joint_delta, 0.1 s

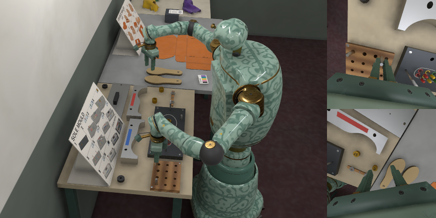R joints 78 77 -62 109 128 -120 43, 433 -418 169, 0 0 -100, 48 -88 0, 50. L joints 88 50 -90 109 111 -101 79, 467 232 75, 0 1 -100, -21 -98 -1, 10. Torso joints 286. Base. Camera 632 1392 1262, -13 -78 -61, -99 13 4

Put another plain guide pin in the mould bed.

R500500500500500500499500 L514429487499506493573490 B500500500
